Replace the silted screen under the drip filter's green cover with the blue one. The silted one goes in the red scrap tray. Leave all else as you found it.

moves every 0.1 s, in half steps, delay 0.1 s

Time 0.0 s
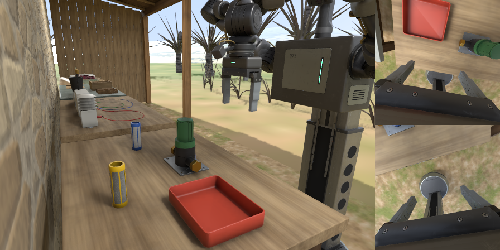C516 R555522518500600500457500590110e534444577 L538532418500600500457500590110e600452409

hold
B504500497
B515500490
B531499481
B544499472
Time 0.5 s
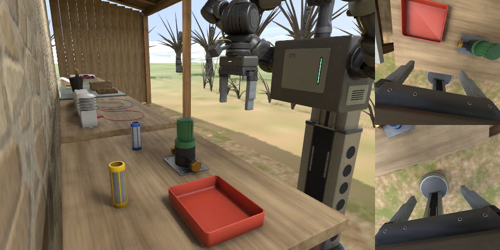C516 R553522519499600500459500591110e532444577 L533531419499600500459500591110e596452408

L485508499 B553498467
R491504500 B559498464
B559498464
B555498467
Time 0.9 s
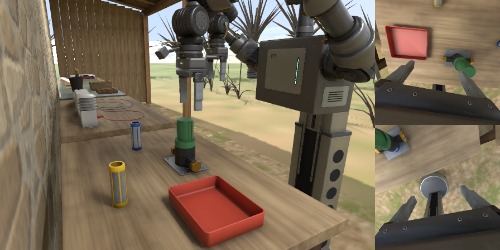C516 R530523519500600500468500595110e518444580 L500533422500600500468500595110e566452406

B545499471
B533499480
B518500488
L512494499
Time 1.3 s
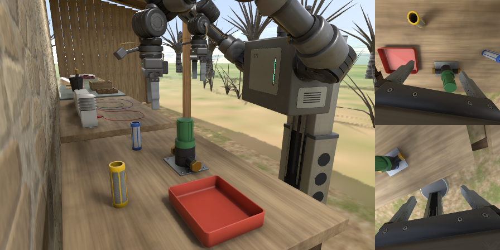C516 R513523522501600500475500597110e505444583 L476533427501600500475500597110e538452406

hold
hold
hold
R494502499
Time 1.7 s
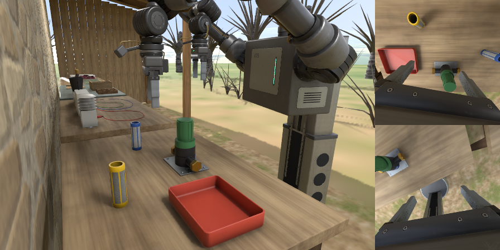C516 R515522522500600500476500597110e504444584 L478532427500600500476500597110e536452406

hold
hold
hold
hold
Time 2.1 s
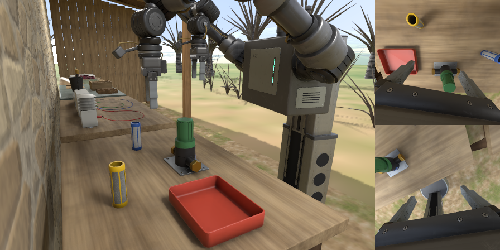C516 R514522522500600500476500597110e504444584 L477532427500600500476500597110e536452406

hold
hold
R496504485500526500500e511484487 L508500484
R495510470500556500500e509482469 L520500463
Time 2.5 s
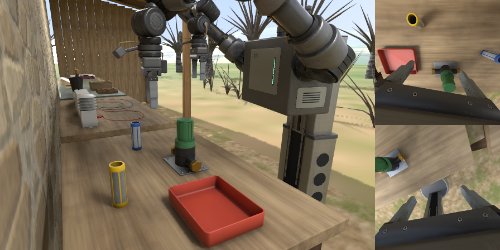C516 R514523522500600500477500597110e504444584 L477532427500600500476500597110e536452406

R494514450500588500500e496492449 L537500436
R492520436500608500497e483508436 L546500416
R486524428500622500500e480514428 L551500402
R484524429500628500496e483518427 L552500401
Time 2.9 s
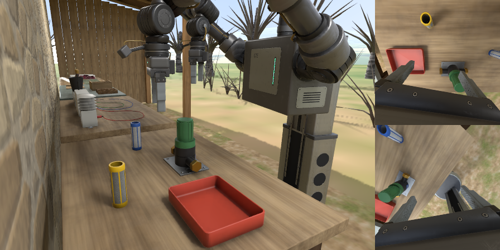C516 R512526512500600500537500593110e504442575 L484532414500600500476500597110e541451397

R486522433500626500500e486520430 L552500405
R488522434499624502500e498506432 L551500411
R486522433499626502500e503504430 L542500425
R487522431499628502500e500512433 L532500444
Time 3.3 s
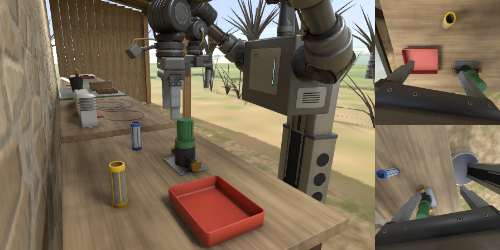C516 R509530499500600500595500533106e502445560 L494532396500600500476500597110e553451383

R487524431500626500500e493526434 L514500471
R486524435500626500497e495526433 L504500491
R484524434499626502500e506516434
R486524433499626502496e506520434
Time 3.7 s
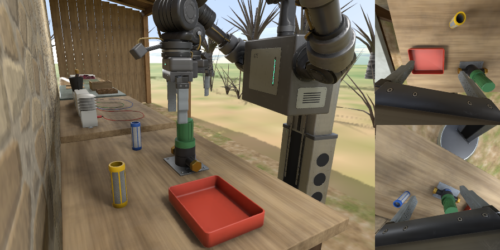C516 R506535485501600501586500450106e501449547 L497532390500600500476500597110e557451379

R489522432499626502500e505528436
R489522432499626502500e510524436
R486522433499624502500e511526436
R485522432500624500500e514530436
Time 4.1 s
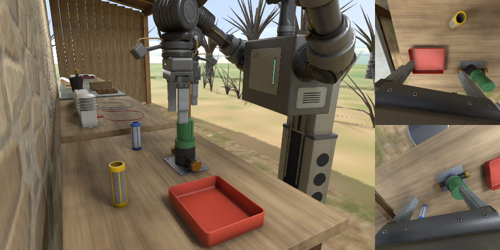C516 R504540472500600501519501402102e503453533 L497532390500600500476500597110e557451379

R486524433500626500500e517532435
R488522434499622502497e522526437
R490518444499602502500e517528448
R494514459499578502500e515520461
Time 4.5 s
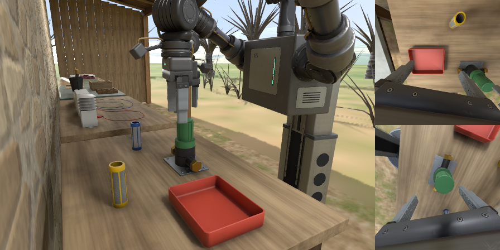C516 R501544458500600501440501420101e506459520 L497532390500600500476500597110e557451379

R495508478500544500500e514504480
R497502492500518500500e511494492
hold
hold
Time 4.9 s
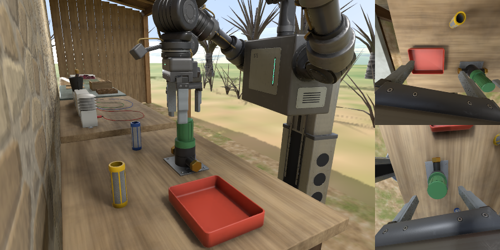C516 R500545454500600501420501440099e509461514 L497533390500600500476500597110e557451379

R500500500500500500500
hold
hold
hold
R501512503499524502497
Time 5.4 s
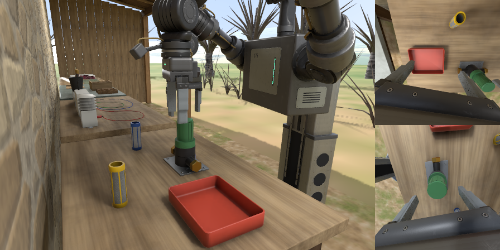C516 R500545454500600501420501440099e509461514 L497532390500600500476500597110e557451379

R501528503499550502500
R501546503500580500500e478542500
R499558502498600499490e481540497
R499564502500612500500e479550498
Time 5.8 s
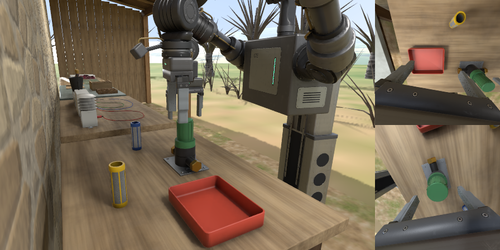C516 R500550454500600500406500466096e507465514 L497532390500600500476500597110e557451379

R501562503500610500500e479552498
R501552503500594500500e481550497
R499540502500572500460e487536500
R499522502500542500460
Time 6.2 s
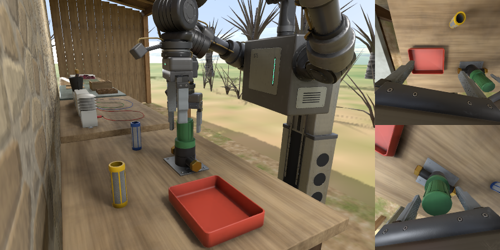C516 R500562455500600500407500536086e503475514 L497532390500600500476500597110e557451379

R500508500500516500460
R502500501500504500460
R496500503500502500490
R498500504500502500490
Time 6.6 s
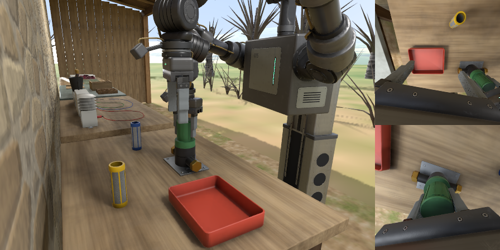C516 R501565455500600500415500552054e502478513 L497532390500600500476500597110e557451379

R499500502500502500490
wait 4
R496500503500452500500
R496500503500402500500
R499500502500370500500e514468498
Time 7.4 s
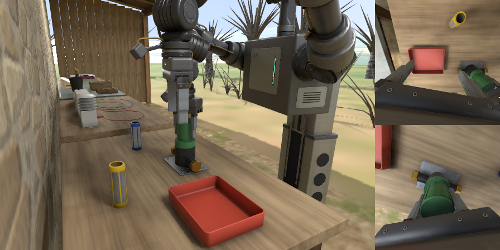C516 R501565455500600500411500545054e502477513 L497532390500600500476500597110e557451379

R499500502500364500500
R499500502500364500500
R499500502500366500500e521464495
R499500502500366500500
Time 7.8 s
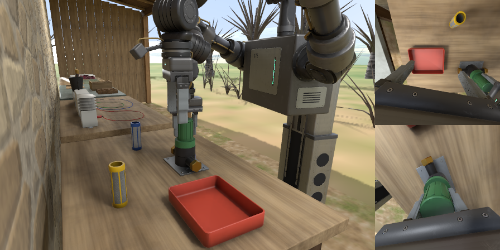C516 R500565455500600500408500460054e505471513 L497532390500600500476500597110e557451379

R501500503500366500500e515476496
R501500503500366500500e504492500
R501500503500366500500e499500502
R500500504500366500500e497502501
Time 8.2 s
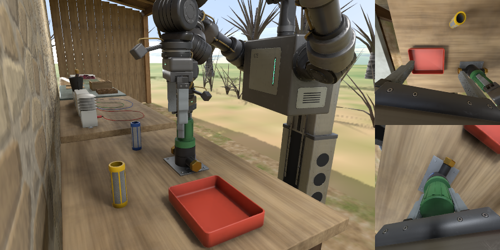C516 R500565454500600500475500403054e508467512 L497533390500600500476500597110e557451379

R500500504500366500500e499498502
R502500505500366500500e499498502
R502500505500366500500e498500504
R502500505500366500500e498500504
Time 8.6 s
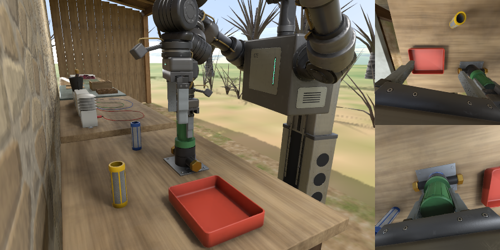C516 R500564454500600500560500420054e508467511 L497533390500600500476500597110e557451379

R501500507500368500500e499498502
R499500506500366500500e499498502
R499500506500366500500e496502503
R499500506500366500500e498500504
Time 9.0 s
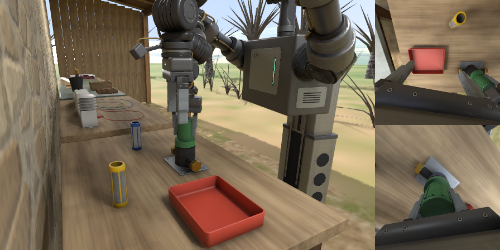C516 R500564454500600500600500497054e508466511 L497533390500600500476500597110e557451379

R499500506500366500500e501496503
R499500506500368500500e499498502
R497500505500376500514e494504504
R497500505500418500500
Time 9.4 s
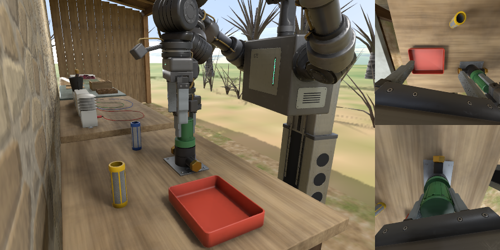C516 R501564454500600500564500577054e509466511 L497532390500600500476500597110e557451379

R497500505500464500500
hold
R500498500500508500500
R501500498500550500500
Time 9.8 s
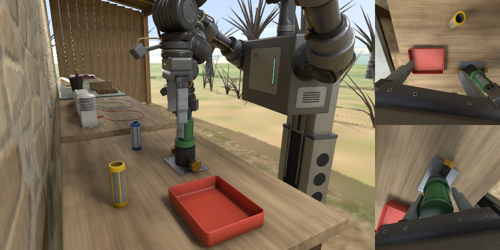C516 R500564455500600500532500595068e508466512 L496532391500600500476500597110e557451379

R501500498500594500500
R500500500500622500500
R501500503500628500500
R501500503500630500500
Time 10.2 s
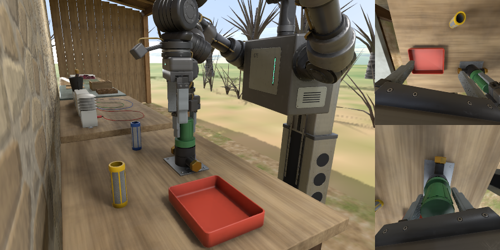C516 R500564455500600500575500566068e506470513 L497532390500600500476500597110e557451379

R500500500500632500500
R500500500500632500500e493518501
R502500501500632500500
R500500500502630501500e500504500
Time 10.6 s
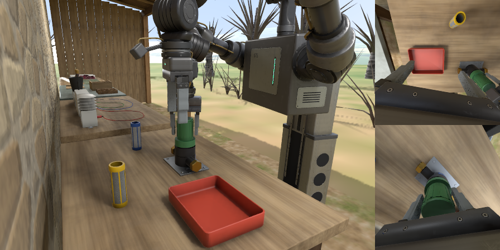C516 R500564455500600500598500483068e502476514 L497532390500600500476500597110e557451379

R500500500500630500500e502500496
R500500500500630500500e504494497
R502500501500632500500e500500500
R502500501500630500500e501500498
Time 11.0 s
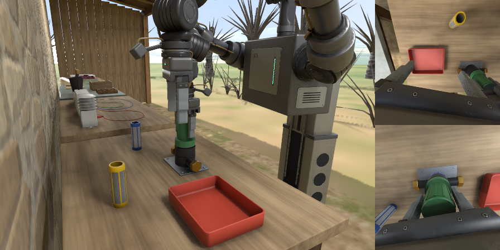C516 R500564455500600500548500413068e502476514 L497532390500600500476500597110e557451379

R500500500500632500500e500500500
R500498500500630500500e500500500
R500498500500632500500e503496499
R502500501500632500500e500502500
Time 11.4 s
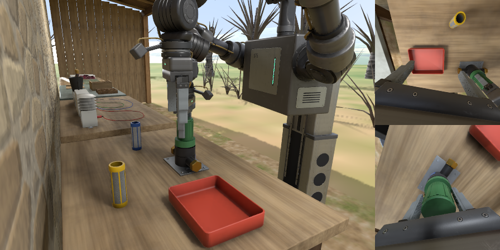C516 R500564455500600500463500407068e502476514 L497532390500600500476500597110e557451379

R502500501500632500500e500500500
R500500500500630500500e500498500
R500500500500630500500e500500500
R500500500500630500500e500502500
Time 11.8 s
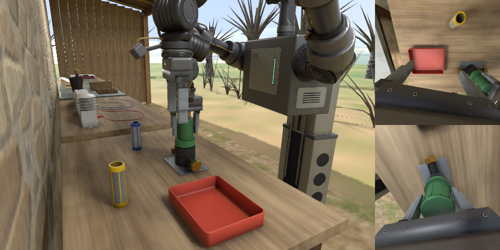C516 R500564455500600500405500470068e502476514 L497532390500600500476500597110e557451379

R500500500500622500460
R500498500500582500460
R502500501500538500460
R499500502500508500460
